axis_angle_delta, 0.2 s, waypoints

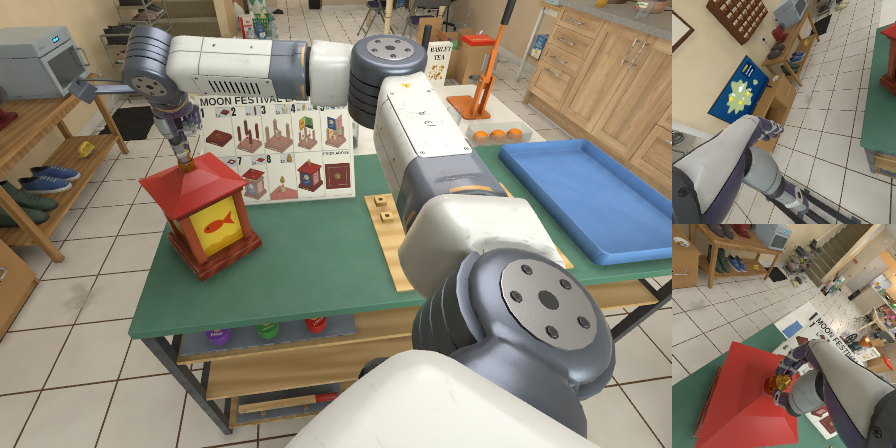R 680 -347 271, -1 1 -100, 86 -50 -1, 19, tips 15 30 124, 24 63 125, 6 63 125, -10 41 58, -21 40 53. L 594 52 274, 0 0 -100, -100 0 0, 96, tips 15 12 123, 21 -106 124, 4 -106 125, -13 -107 122, -28 -104 102. Base. Head -54 44. Camera 98 -67 621, 42 -58 -69, -81 -58 0

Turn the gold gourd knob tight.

right position: 0.0 0.0 0.0; rotation: -0.01 0.01 -1.00 43.8; gripper: 0.4; thumb: 0.1 0.7 -0.2; index: -0.1 -0.4 -0.1; middle: 0.0 -0.4 -0.2; ring: -0.1 0.1 -0.1; little: 0.0 0.1 -0.1
left position: 0.0 0.0 0.0
base: 0.0 0.0 0.1
head: 0.2 -0.1
